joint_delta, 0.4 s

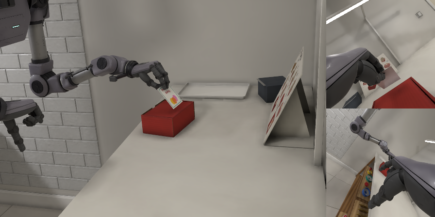R joints -14 68 127 115 -56 -73, 345 -254 172, 14 37 -92, 0 93 37, 64, tips 15 -7 125, 25 100 126, 5 43 74, -11 40 66, -27 38 59. L joints -8 1 120 22 -30 -20, 534 229 158, 71 -13 -70, -68 14 -72, 0, tips 14 -41 123, 21 -52 124, 5 -52 124, -12 -43 56, -28 -40 51. Torso joints 477. Base. Camera 1096 -1084 588, -37 86 -34, 93 37 -8

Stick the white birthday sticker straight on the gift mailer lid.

R500499500499500500499t501500500i500499500m500500500r500500500l500500500 L497504485516517500500t501490497i499506498m500504498r500500500l500500500 B500500500
